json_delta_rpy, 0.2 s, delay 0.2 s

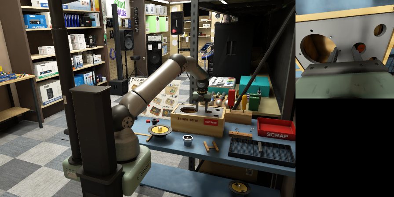R 674 -213 123, 0 0 -100, 3 -100 0, 43. Base. Camera -688 -463 655, 86 40 -31, 40 -91 -4

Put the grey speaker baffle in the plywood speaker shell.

{"arm": {"position": {"x": 0.3, "y": 0.2, "z": -7.2}, "grip": 0.30}}
